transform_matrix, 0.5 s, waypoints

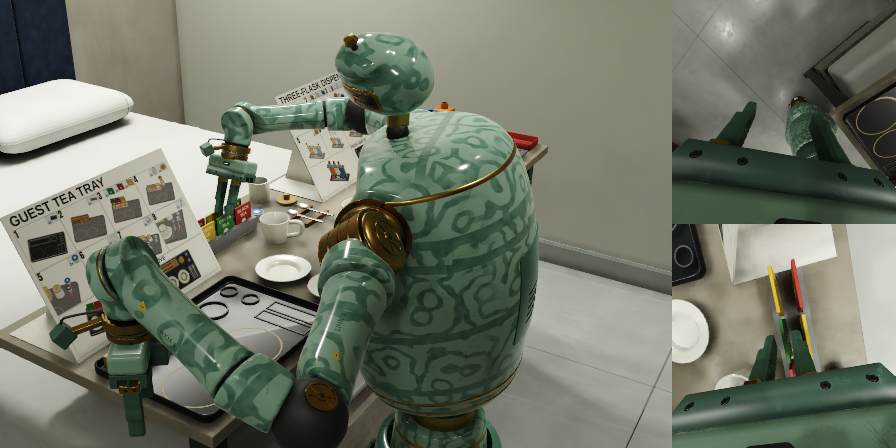R 597 -324 89, 9 37 -92, 97 -24 0, 20. L 325 499 196, 0 0 -100, 38 -93 0, 70. Base. Camera -199 1261 903, 28 -85 -44, -95 -31 0
right matrix: 0.220 0.972 0.087 0.597 0.897 -0.237 0.373 -0.324 0.383 -0.004 -0.924 0.089; gripper: 0.020
left matrix: 0.926 0.377 0.000 0.325 0.377 -0.926 -0.003 0.499 -0.001 0.003 -1.000 0.196; gripper: 0.070
base: 0.000 0.000 0.000

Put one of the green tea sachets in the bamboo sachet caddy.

right matrix: 0.221 0.971 0.089 0.597 0.897 -0.238 0.373 -0.323 0.383 -0.003 -0.924 0.070
left matrix: 0.926 0.378 0.006 0.325 0.378 -0.926 0.009 0.499 0.009 -0.006 -1.000 0.197
